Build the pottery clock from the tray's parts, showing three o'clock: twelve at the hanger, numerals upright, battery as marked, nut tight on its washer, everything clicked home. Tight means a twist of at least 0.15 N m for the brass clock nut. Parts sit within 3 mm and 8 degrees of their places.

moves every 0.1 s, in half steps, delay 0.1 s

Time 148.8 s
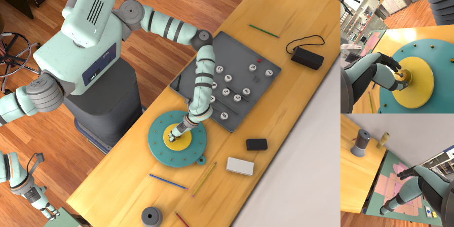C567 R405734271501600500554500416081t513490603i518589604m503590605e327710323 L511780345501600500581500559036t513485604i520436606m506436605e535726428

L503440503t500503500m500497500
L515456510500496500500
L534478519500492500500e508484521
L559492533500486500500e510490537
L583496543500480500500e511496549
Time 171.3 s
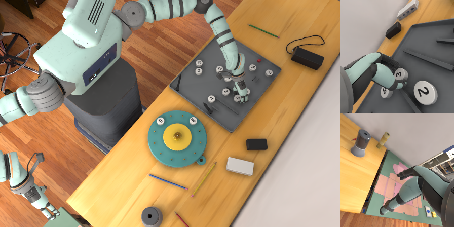C567 R405734271501600500554500416081t513490603i518589604m503590605e327710323 L585795396500600500445500583027t513480604i520440605m505440605e537721473

L495458497
L480434487500504500500
L460416474500506500500
L435416454500510500500
L411428435500514500500e503466481
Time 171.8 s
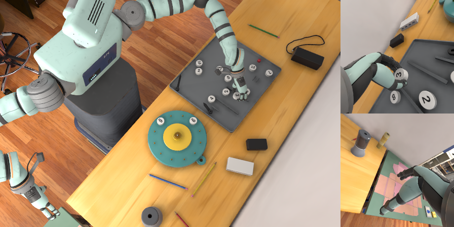C567 R405734271501600500554499416081t513490603i518589604m503590605e327710323 L576778389501600500449500586027t513480604i520441605m505440605e536713474

L398456425501520502500e507480467
L395480421501526502500e512498453
L395494419500530500500e513508442
L393496420498534501500e511510437
L393498422499536502500e510512431
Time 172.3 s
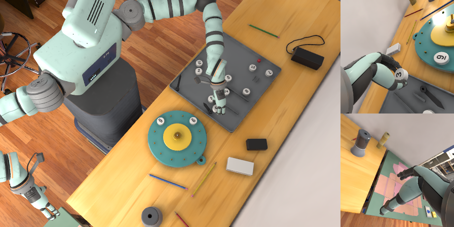C567 R405734271501600500554500416081t513490603i518589604m503590605e327709322 L545772365501600500475500597027t513480604i520441605m505440605e539711462

L393498422501538502500e507514421
L393498422500540500500e502514416
L393496422498538501500
L395498421498532501500
L395500421498528501500
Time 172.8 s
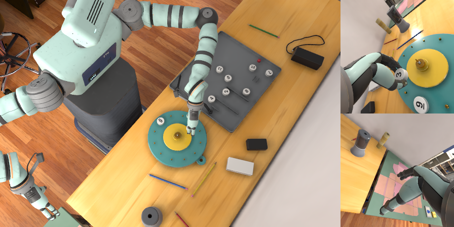C567 R405734271501600500554499416081t513490603i518589604m503590605e327709323 L516772343501600500509500600027t513480604i520441605m505440605e538715438

L396506423500524500500
L401518428500520500500
L419538441498514501500
L440554456498510501500
L466546476
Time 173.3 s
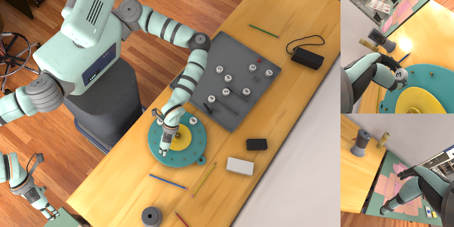C567 R405734271501600500554500416081t513490603i518589604m503590605e327709323 L494782326501600501524499597027t513480604i520441605m505440605e530722415

L488530493
L499516502498500501500
hold
Lt502483495
hold
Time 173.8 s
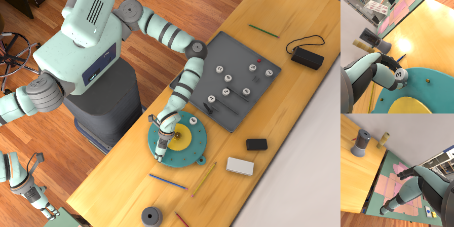C567 R405734271501600500554499416081t513490603i518589604m503590605e327709323 L493785325501600500524500597027t513480604i520441605m505440605e529726414

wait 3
L499496504
hold
hold
L500500506500506500500t502479494i499511498m499511496
L500504508498510501500t504467487i498517495m499517493
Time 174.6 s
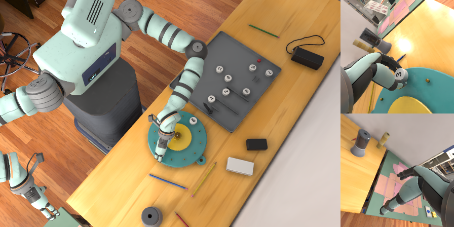C567 R405734271501600500554500416081t513490603i518589604m503590605e327709323 L493786326501600500526500597027t513480604i520441605m505440605e529726414

L500506506t504464484i497519494m499518492e500502500
L499506504501502502500t505462482i497521493m500520492e499500496
L499506502
L499508502
L499508502m500520491
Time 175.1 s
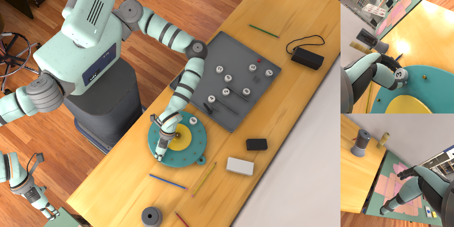C567 R405734271501600500554500416081t513490603i518589604m503590605e327710323 L493788326499600500529500596026t514479604i521441605m505441605e529727414

L499508502
L501512502
L501518502
L499518504
Lt504461481m498519492
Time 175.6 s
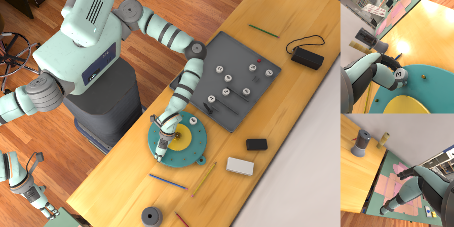C567 R404734272501600500554499416081t513490603i518589604m503590605e327709322 L493789326500600499529501596026t513480604i521442605m507441605e529728414

hold
hold
L501508504t503470488i497515496m499515495
L501500504t501489498i499505499m500505499
L501498504t500501500i501500500m501500500
Lt500501500i500499500m501499500
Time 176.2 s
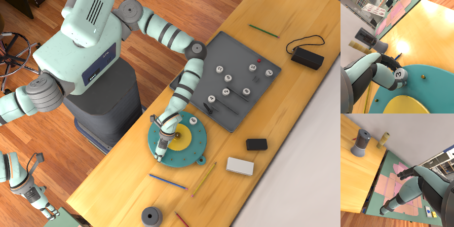C567 R405734271501600500554500416081t513490603i518589604m503590605e327710322 L493789326499600500529500596028t513481604i521441605m506440605e529728414

L499498504t500501500i500499500m500498500
L499496504m500500499
L499482502t500503500i500497500m500497500
L501464504t500507500i499493500m500493500
L511440516499496498500t500505500
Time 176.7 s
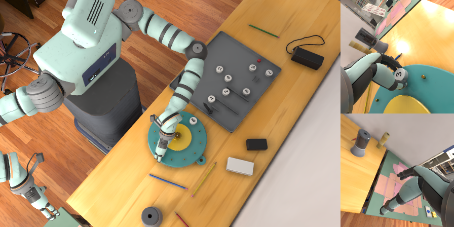C567 R405734271501600500554500416081t513490603i518589604m503590605e327710323 L493787326500600500529500596033t513483604i521438605m506437605e529726415

L523426529500490500500i499497500m499497500
L541440551500480500500m499501500
L559462571500472500500i500501500
L574482585500462500500
L580494594501454502500
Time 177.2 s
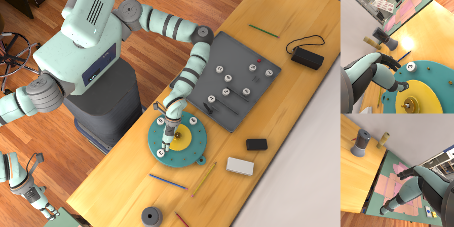C567 R405734271501600500554499416081t513490603i518589604m503590605e327710323 L504773339500600499511501599042t513488604i520433605m505434605e537715432

L583500597502448501500
L583500595502444499500
L583500595502442499500
L583500597502442501500
L583500597502444499500e491480579
